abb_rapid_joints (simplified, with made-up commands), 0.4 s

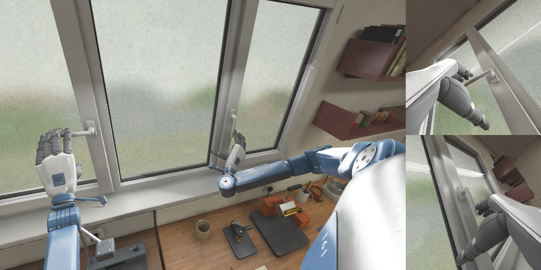R joints 11 61 -48 109 -50 -115 157, 601 -639 1398, 75 -65 -14, -45 -64 62, 136, tips 21 -16 175, 33 152 176, 5 149 178, -18 150 173, -40 147 146. L joints 44 8 -43 57 -151 -34 -168, 1002 -61 1494, 80 -59 -8, -12 -3 -99, 136, tips 21 16 175, 30 -149 177, 6 -149 178, -18 -150 173, -40 -147 146. Torso joints 849. Camera 275 216 1984, 41 -75 -52, -84 -53 9
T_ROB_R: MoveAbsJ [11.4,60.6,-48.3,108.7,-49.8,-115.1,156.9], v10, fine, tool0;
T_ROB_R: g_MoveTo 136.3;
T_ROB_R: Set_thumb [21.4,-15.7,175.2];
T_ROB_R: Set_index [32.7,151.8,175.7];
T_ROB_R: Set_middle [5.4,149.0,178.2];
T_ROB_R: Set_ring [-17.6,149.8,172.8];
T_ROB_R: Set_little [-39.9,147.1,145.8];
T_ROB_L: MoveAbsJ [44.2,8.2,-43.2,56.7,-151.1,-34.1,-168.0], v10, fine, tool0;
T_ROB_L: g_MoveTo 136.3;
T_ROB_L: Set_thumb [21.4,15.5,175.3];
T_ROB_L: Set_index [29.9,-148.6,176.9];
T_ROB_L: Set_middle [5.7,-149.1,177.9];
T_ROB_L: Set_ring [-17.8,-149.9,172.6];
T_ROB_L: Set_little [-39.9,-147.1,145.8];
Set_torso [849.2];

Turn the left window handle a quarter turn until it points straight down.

T_ROB_R: MoveAbsJ [-0.7,60.8,-39.1,114.6,-56.0,-114.5,152.0], v150, fine, tool0;
T_ROB_R: g_MoveTo 134.6;
T_ROB_R: Set_thumb [21.2,-15.5,175.3];
T_ROB_R: Set_index [41.8,130.5,181.2];
T_ROB_R: Set_middle [5.2,148.9,178.1];
T_ROB_R: Set_ring [-17.5,149.4,172.5];
T_ROB_R: Set_little [-39.9,147.0,145.9];
T_ROB_L: MoveAbsJ [43.4,8.5,-44.5,57.7,-144.6,-29.9,-169.4], v80, fine, tool0;
T_ROB_L: g_MoveTo 133.3;
T_ROB_L: Set_thumb [21.3,15.4,175.3];
T_ROB_L: Set_index [29.9,-148.5,177.0];
T_ROB_L: Set_middle [5.6,-149.0,177.9];
T_ROB_L: Set_little [-39.9,-147.0,145.9];
